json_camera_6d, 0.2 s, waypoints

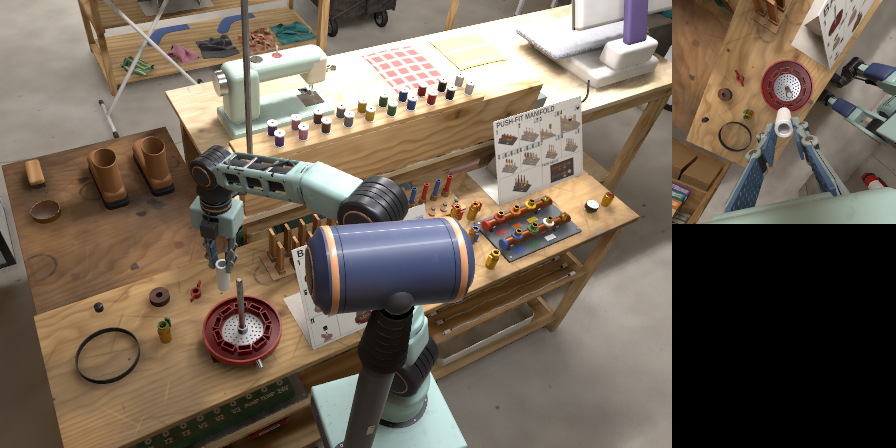R -259 85 1289, -9 69 72, 96 26 -13, 27. Base. Camera 1378, 8 -69 -72
{"arm": {"position": [-0.259, 0.085, 1.289], "rotation": [0.275, -0.677, 0.682, 0.957, 0.257, -0.132], "gripper": 0.027}, "base": [0.000, 0.000, 0.000]}

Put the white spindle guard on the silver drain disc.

{"arm": {"position": [-0.235, 0.067, 1.304], "rotation": [0.279, -0.682, 0.676, 0.957, 0.254, -0.138], "gripper": 0.018}, "base": [0.000, 0.000, 0.000]}
